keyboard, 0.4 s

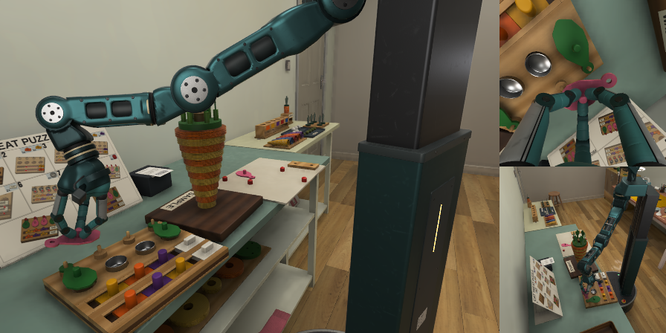R -373 316 584, -29 96 -4, -94 -28 18, 9, tips 0 -12 152, 11 6 152, -12 7 152. Base. Camera 1185, -1 30 95, 100 3 0

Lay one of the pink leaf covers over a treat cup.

> d34 f5 s1 k5 e32 l10 x9
